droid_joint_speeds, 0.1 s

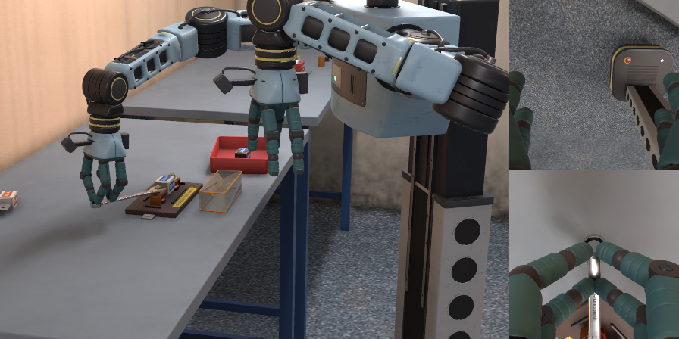R joints 91 14 -108 58 98 -71 107, 595 -83 908, 7 3 -100, 46 -89 0, 2, tips 18 -9 129, 19 9 130, -19 6 130, -19 -6 130. L joints 94 86 -71 121 -77 110 -53, 363 360 1105, 0 0 -100, 0 -100 0, 112, tips 19 66 131, 19 -66 131, -19 -66 131, -19 66 131. Torso joints 718. Base. Camera 685 1547 1466, -23 -93 -30, -97 24 0

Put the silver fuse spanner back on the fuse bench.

[-0.03, -0.09, 0.02, -0.15, 0.01, -0.02, -0.06, 1.00, 0.000, 0.000, 0.000, 0.000, 0.000, 0.000, 0.000, 0.000, 0.000, 0.000, 0.000, 0.000, 0.00, 0.00, 0.00, 0.00, 0.00, 0.00, -0.01, 0.00, 0.000, 0.000, 0.000, 0.000, 0.000, 0.000, 0.000, 0.000, 0.000, 0.000, 0.000, 0.000, 0.000, 0.000, 0.000, 0.00]
